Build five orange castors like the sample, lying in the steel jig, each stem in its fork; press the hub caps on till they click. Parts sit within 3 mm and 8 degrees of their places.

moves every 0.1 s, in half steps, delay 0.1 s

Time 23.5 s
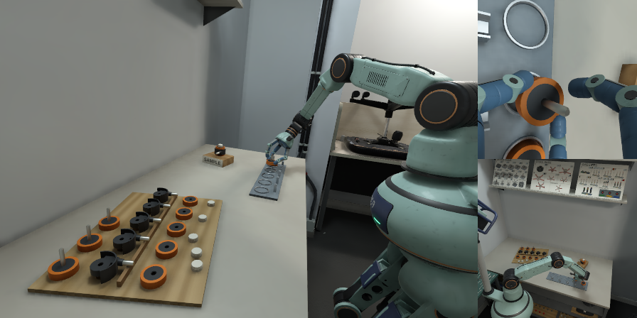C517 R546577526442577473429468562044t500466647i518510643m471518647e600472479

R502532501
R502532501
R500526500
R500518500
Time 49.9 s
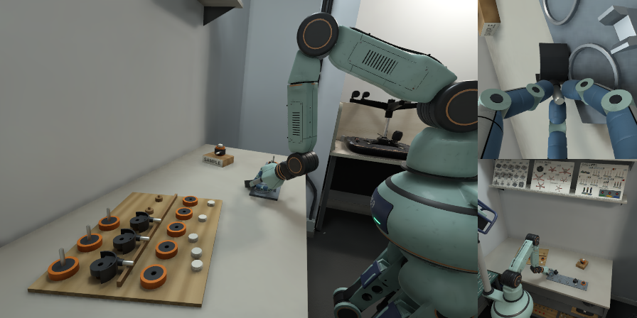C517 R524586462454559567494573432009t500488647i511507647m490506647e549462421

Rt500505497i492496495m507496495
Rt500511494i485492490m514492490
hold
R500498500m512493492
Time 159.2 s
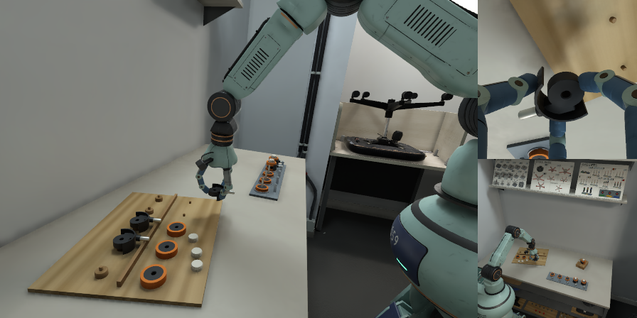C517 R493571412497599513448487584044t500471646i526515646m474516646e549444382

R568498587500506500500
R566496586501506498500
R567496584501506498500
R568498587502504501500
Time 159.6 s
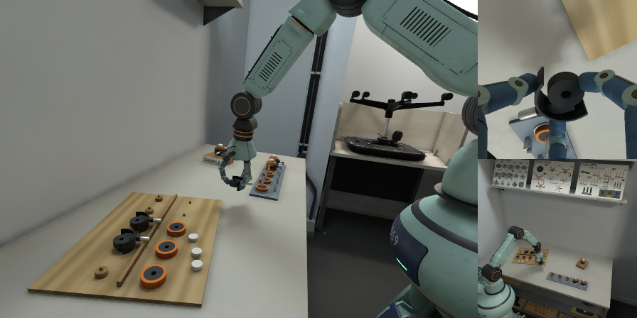C517 R508570431498599513452488587044t500471646i526515646m474516646e556442392

R568498587502504501500
R567498584501506498500
R566500583501506498500
R562502578
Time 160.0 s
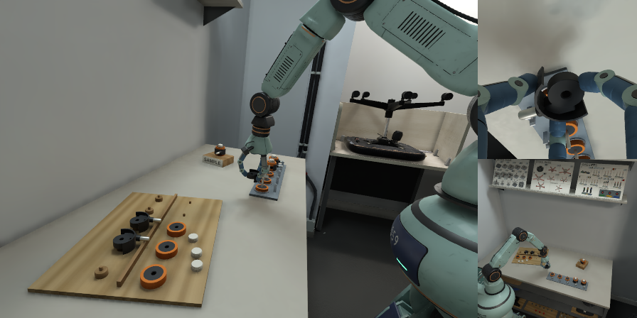C517 R524570450498599514455487588044t500471646i526515646m474516646e564442402

R550504563500502500500
R532508542
R516508523
hold
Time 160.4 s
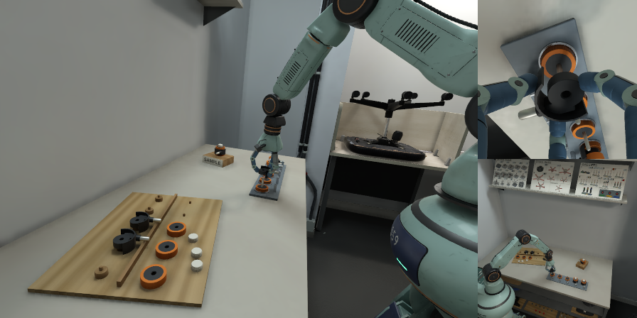C517 R533571462498599513456487589044t500471646i526515646m474516646e568444408

hold
hold
R500512500500498500500
R500524500498496499500
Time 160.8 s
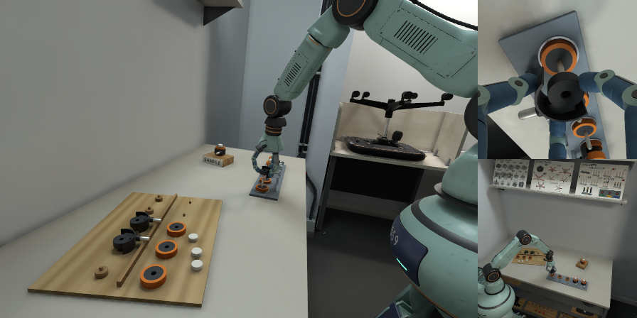C517 R533572463498599514456487589044t500471646i526515646m474516646e568445408

R500530500
R501534498
R500538500
R500540500
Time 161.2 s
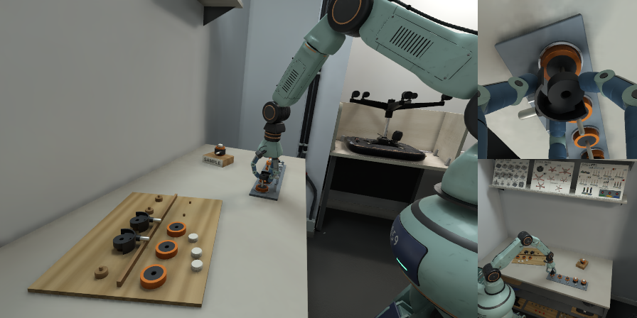C517 R533578463499599513455488588044t500471646i527515646m474516646e566449410

R500532500
R500522500t500518493i475487488m525488489
R501512498
hold
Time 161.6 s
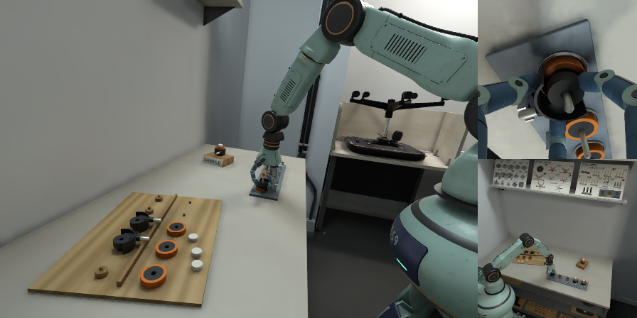C517 R533585463499599513455488588044t500471646i526515646m474516646e565454412

hold
R500500500t500515495i479489491m521490491
Rt500506498i491495497m509496497
R500498500t500499500i501500500m499500500
Rt500497500i502501500m498501500
R500494500t500496500i503502500m496502500
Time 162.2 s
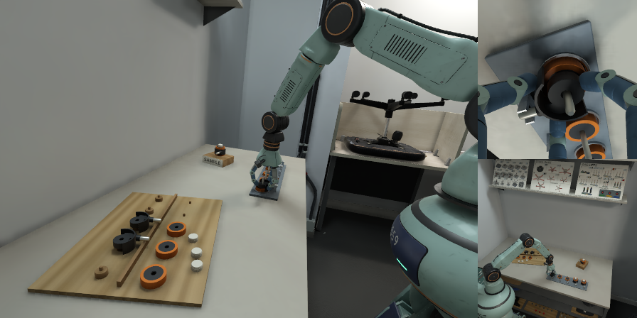C517 R533585463499599513455488588049t500469646i529516647m472517646e565454412

R500486500t500493500i505503500m495503500
R500474500
R500466500
R497466498
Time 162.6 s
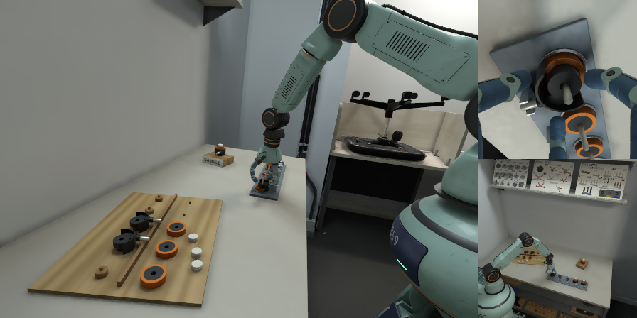C517 R533581463499599513455488588059t500463646i533519647m468519646e565451411

R491470492
R470476469500498500500
R446482444
R431486429498496499500
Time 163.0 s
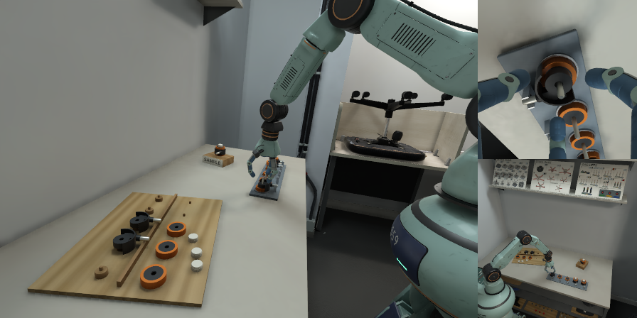C517 R527574456498599513454488588061t500462646i533519647m467519646e564446405

R427492422497496501500
R425496421497494501500
R425498421497494501500
R423500420497494501500
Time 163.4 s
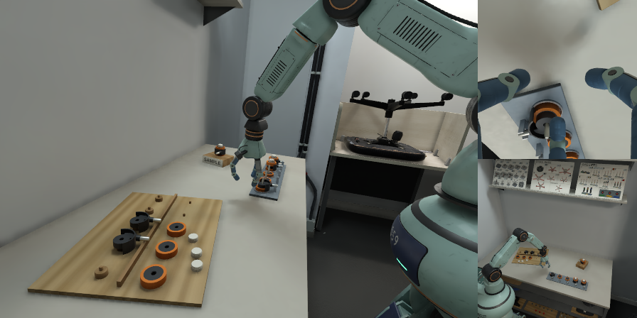C517 R510573438498599511450489586061t500462646i533519647m467519646e556446395

R423500420497494501500
R426498423
R426498423499496502500
R425498421497494501500
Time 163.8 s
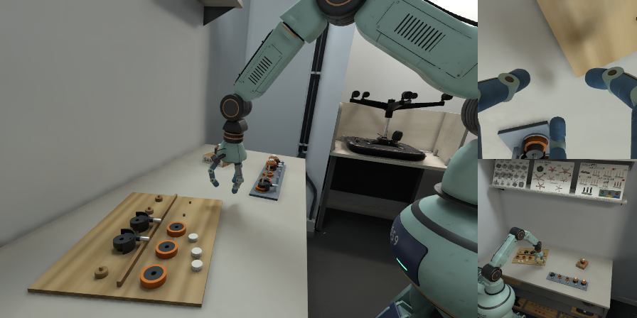C517 R493573421497599510447490584061t500462646i533519647m467519646e548448386

R427498422497494501500
R425500421497494501500
R425500421497494501500
R426500423499494502500
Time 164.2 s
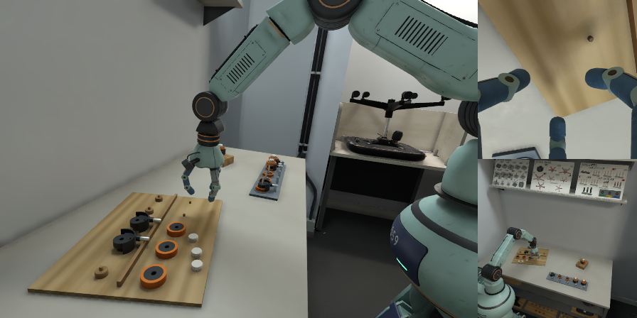C517 R479572405498600509444491582061t500462646i533519647m467519646e543452379

R424498422498494503500
R424498422496494502500
R425500421497494501500
R425500421499494502500
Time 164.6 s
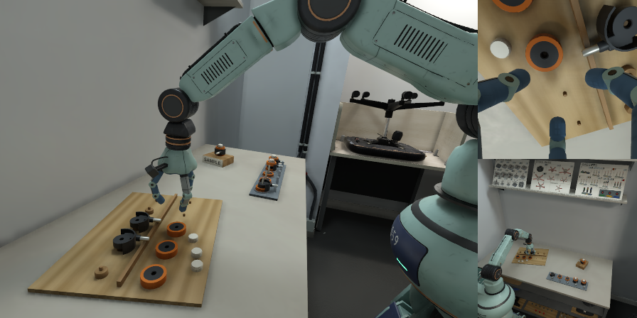C517 R460572386497600507440492580061t500462646i533519647m467519646e534463367

R425500421499494502500
R428500427497496501500
R434500433497496501500
R455500452499496502500
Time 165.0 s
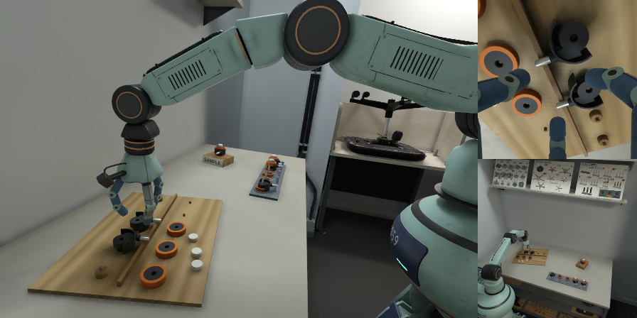C517 R444572369497600506437493578061t500462646i533519647m467519646e528480359

R472500470
R487498487
R495500497
hold
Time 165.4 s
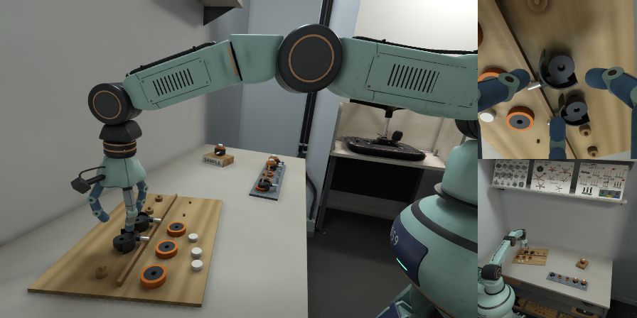C517 R441571365496600506437493577061t500462646i533519647m467519646e527486356

hold
hold
hold
R500508500
R500520500
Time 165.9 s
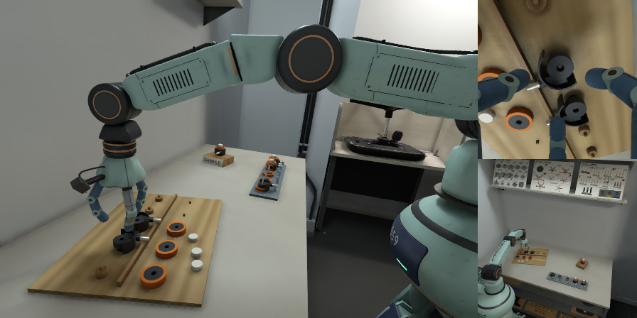C517 R441572365496600506437493577061t500462646i533519647m467519646e527486356

R500536500
R501546503
R502546501
R500538500
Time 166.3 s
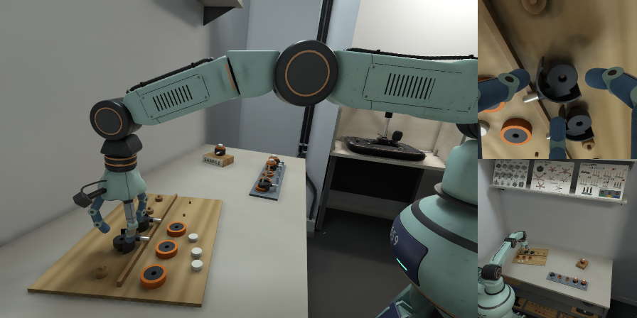C517 R441581365496600506437493577061t500462646i533519647m467519646e526493357

R500530500
R500524500
hold
R500504500500502500500
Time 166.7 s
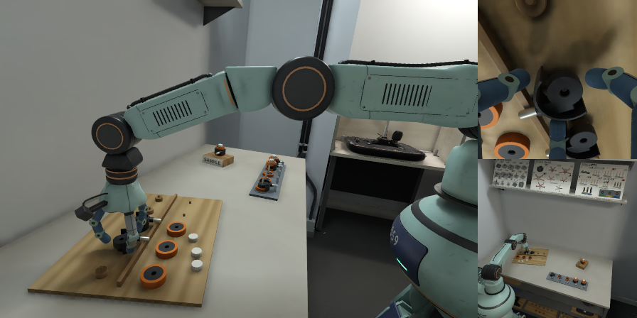C517 R441586365496600506437493577061t500462646i533519647m467519646e526497357

hold
hold
Rt500505500i495497500m504497500
Rt500511500i490494500m509494500
Rm509494500
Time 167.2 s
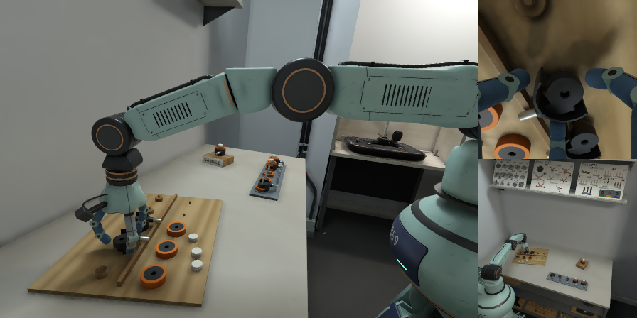C517 R441586365496600506437493578059t500463646i533519647m467519646e526498357

Rt500504499i494496498m506497499
Rt500510496i486492494m514492494
Rt500517493i477487489m523487489
R500498500t500518493i477487489m523487489
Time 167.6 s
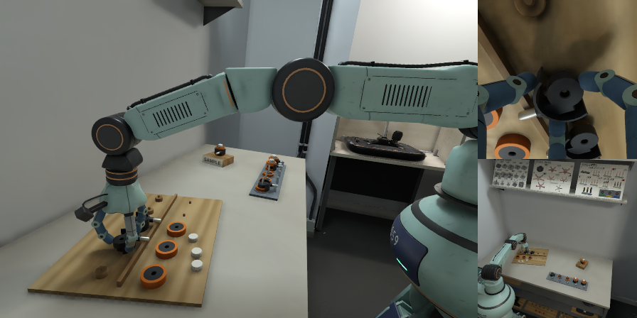C517 R441586365496600506437493578045t500470646i527515646m473515646e526498357

R500488500
R500472500
R506450506
R514434519
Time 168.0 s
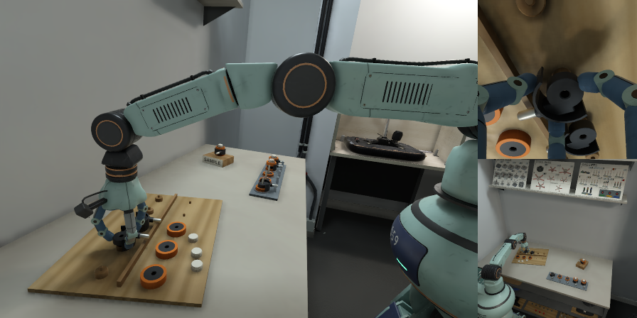C517 R441582365496600506437493577044t500470646i526515646m473515646e526491357

R536448544
R556474567500502500500
R566488578500504500500
R567492581498504499500
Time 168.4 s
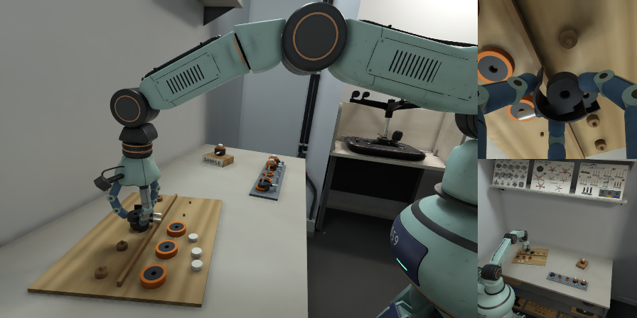C517 R450573376495600506438492578044t500470646i526515646m473515646e531470364

R568496582499506497500
R567496581501506498500
R565496580500506500500
R567498581500506500500
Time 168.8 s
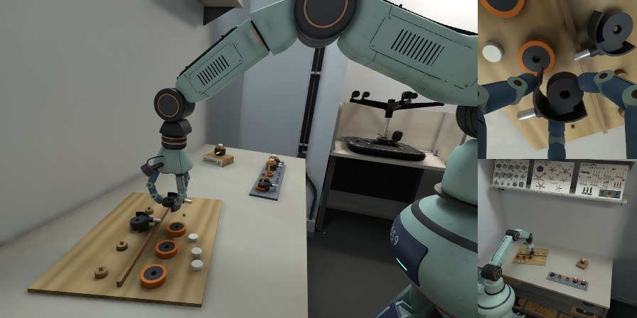C517 R465572395495600506441493581044t500470646i526515646m473515646e537459374

R568498579501504498500
R567496581501504498500
R565496580501506498500
R566498578501506498500
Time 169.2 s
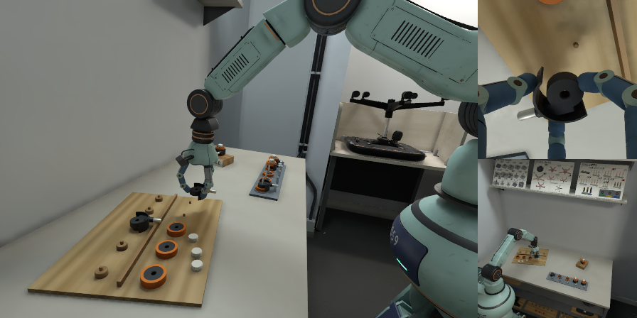C517 R480571413496600506444493583044t500470646i526515646m473515646e544453383

R565498580500504500500
R565498580500504500500
R567498581501506498500i478487489m523489489
R567498581501506498500
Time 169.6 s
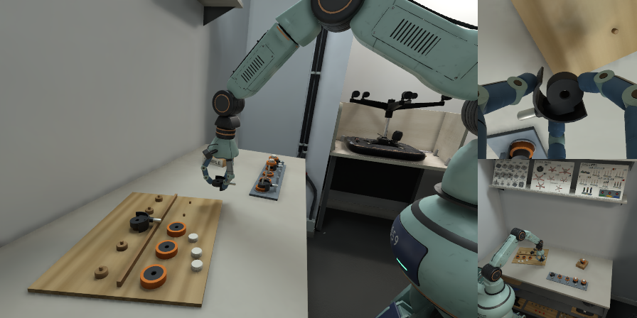C517 R494571430496600506447493585044t500470646i526515646m473515646e551450393

R565498580500506500500
R567498581
R567498581501504498500
R567498581501506498500
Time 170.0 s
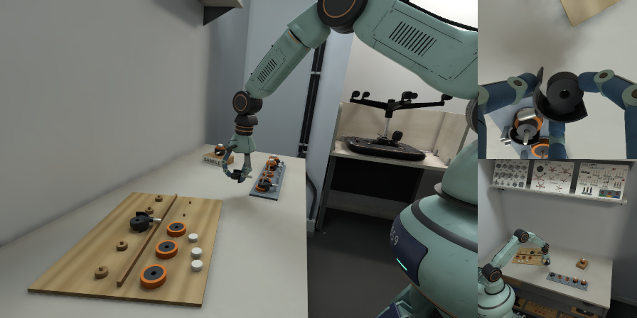C517 R509571449496600506450493587044t500470646i526515646m474515645e559449403

R566498578500506500500
R567498581500506500500
R567498581
R564500577501504498500
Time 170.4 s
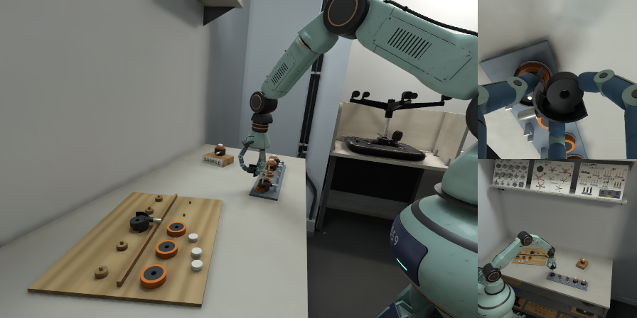C517 R524570466496600506454493589044t500470646i526515646m474515645e567451412

R561502575501504498500
R555504566500504500500
R541506548
R525508528
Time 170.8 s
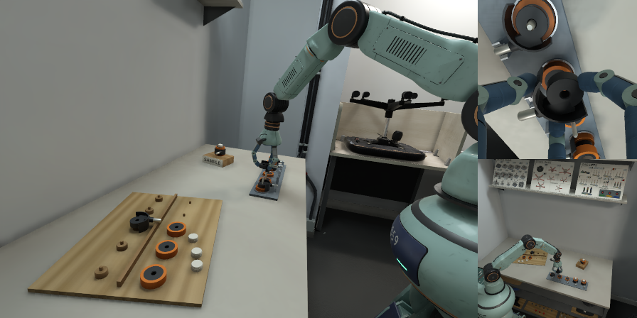C517 R537571482497600506457494590044t500470646i526515646m474515645e573455420

R508506513
hold
hold
R500510500498498499500
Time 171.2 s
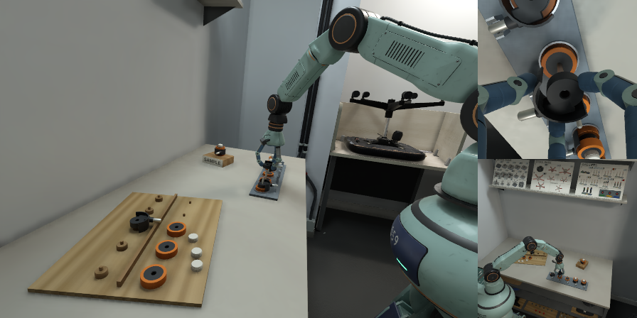C517 R539572484497600506457493590044t500470646i526515646m474515645e573456421

R502522501
R502530501498498499500
R501534498
R500538500
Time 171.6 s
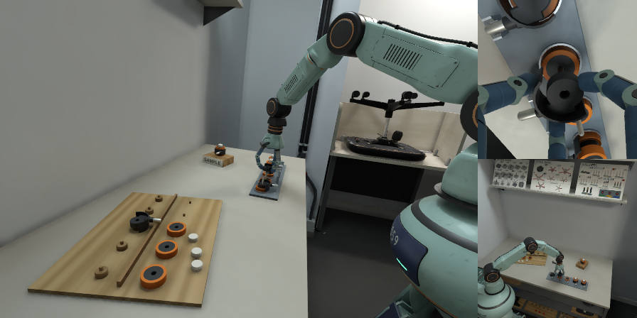C517 R539577484498600504455495589044t500470646i526515646m474515645e572460423

R500538500
R500532500
R500524500
R500512500
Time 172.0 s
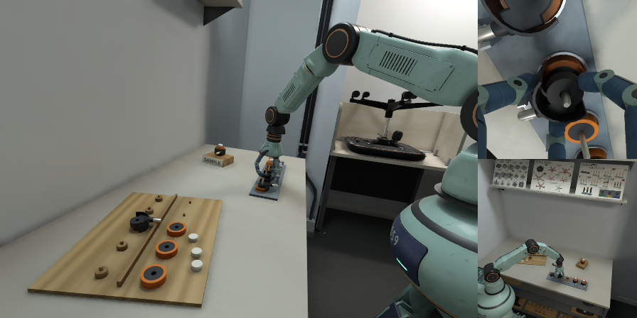C517 R539585484498600504455495589044t500470646i526515646m474515645e571465424

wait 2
R500500500t500509497i488493496m512494496
Rt500499500i499500500m501500500
Rt500498500i502501500m498501500
R500498500t500496500i503502500m497502500
R500494500t500495500i505503500m495503500
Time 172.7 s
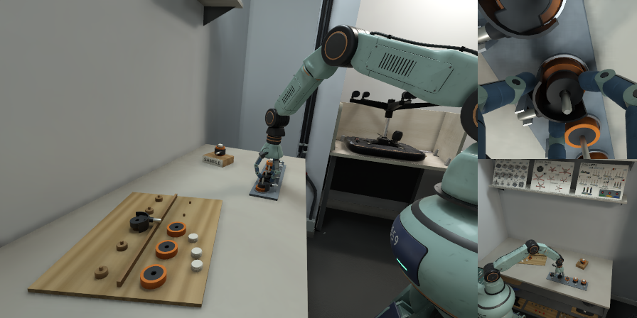C517 R539585484498600504455495589049t500468646i528516646m472516646e571465424

R500486500t500495500i505503500
R500474500i503502500
R500464500m499501501
R500464500t500499501
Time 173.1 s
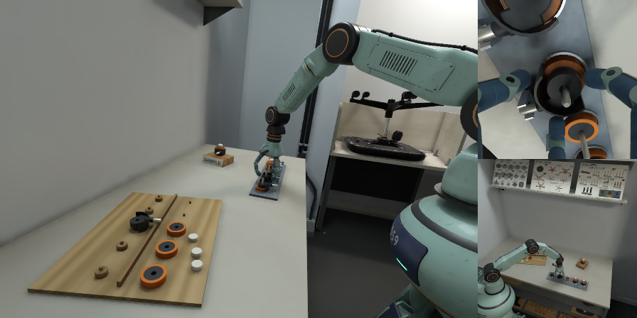C517 R539581484498600504455495589059t500463646i533518646m468518646e572462423

R497468498
R480468480
R458466458
R441476440500498500500
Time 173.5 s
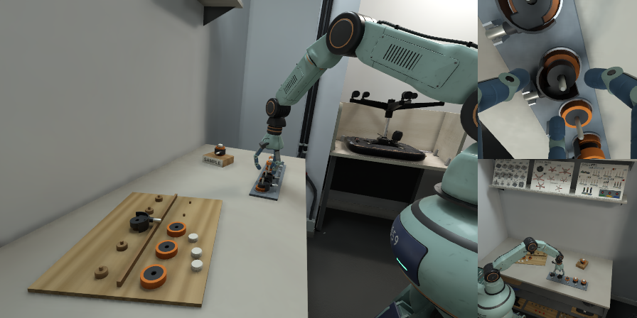C517 R536573481498600505455495589060t500462647i533519646m467519647e571456419

R430488428500494500500
R425496425499494502500
R425498425499494502500
R427500424497494501500
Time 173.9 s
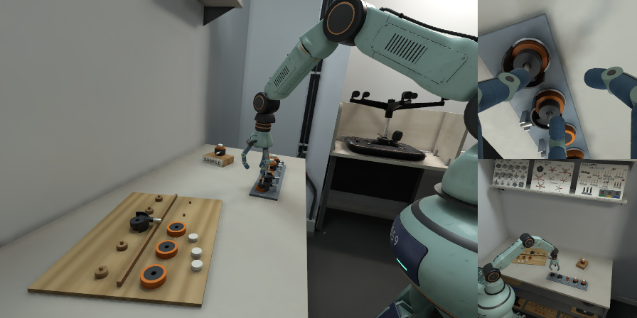C517 R520571466497600505452494588060t500462647i533519646m467519647e563452410

R427502424497494501500
R426502426499496502500
R425500425499496502500
R425500425499494502500
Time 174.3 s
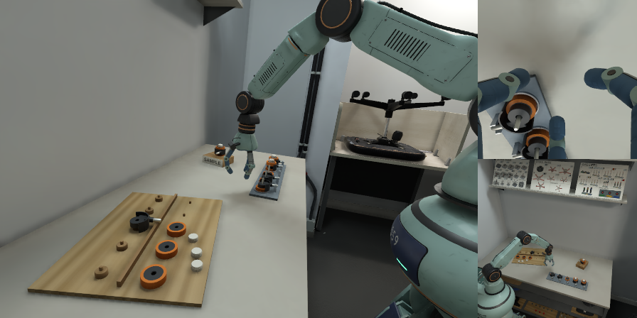C517 R504571449496600504449495586060t500462647i533519646m467519647e554453401

R425502425499494502500
R425502425499494502500
R426502426499494502500
R426502423499494502500
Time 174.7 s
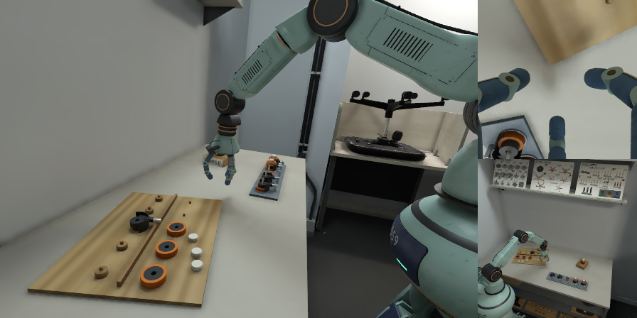C517 R487571432496600503445495584060t500462647i533519646m467519647e547456392

R426502423499494502500
R425502425499494502500
R426500426499496502500
R426502426499496502500
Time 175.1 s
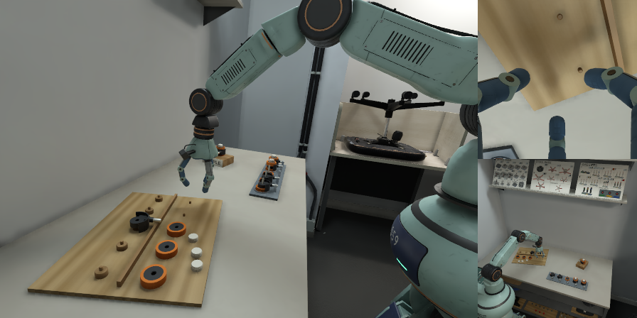C517 R473572417495600503442495581060t500462647i533519646m467519647e541461385

R425502425499494502500
R423502424499494502500
R426500426501494503500
R431500429501494503500
